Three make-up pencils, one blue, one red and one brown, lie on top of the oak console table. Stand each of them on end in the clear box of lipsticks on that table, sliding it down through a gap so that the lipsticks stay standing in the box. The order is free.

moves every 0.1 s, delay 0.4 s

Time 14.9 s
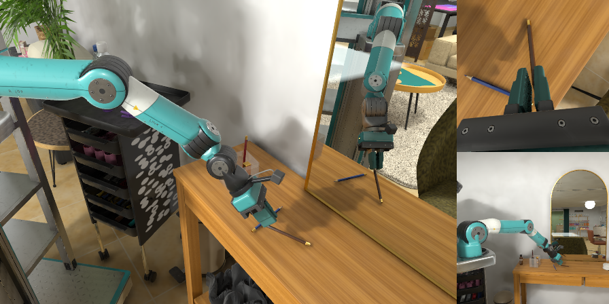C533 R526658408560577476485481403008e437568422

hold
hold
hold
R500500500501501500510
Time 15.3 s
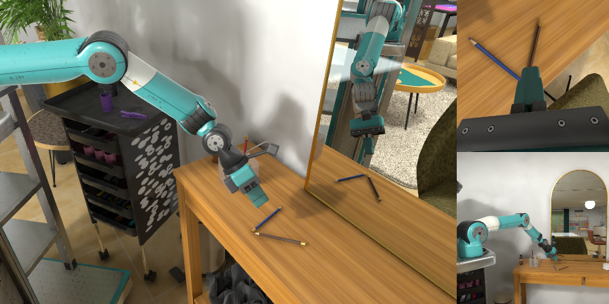C533 R521650415555577469518452414000e436560430

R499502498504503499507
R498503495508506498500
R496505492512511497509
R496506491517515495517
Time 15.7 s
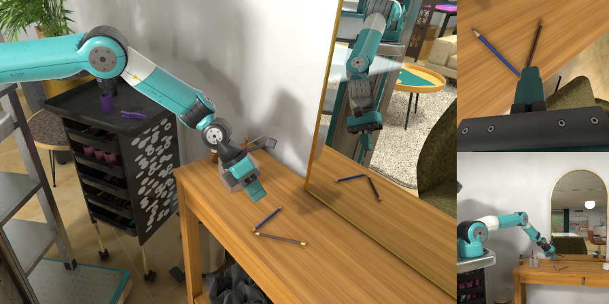C533 R521649415555577468520451415000e436560430

R496508491519518495500
R496507491520518496503
R497507493518517497500
R498506493516515497500
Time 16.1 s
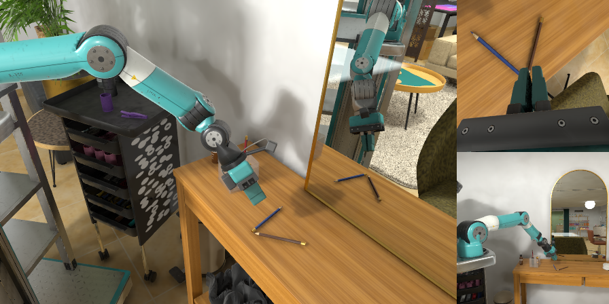C533 R520651413554579472508462408014e436559426

R499507495513511498500
R500506496509508498500
R500504499504504499500
hold
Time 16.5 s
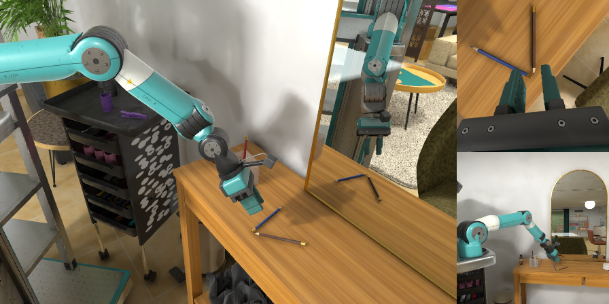C533 R519654410552583481482489402024e436559420

hold
hold
R505510498500500500496
R511521497
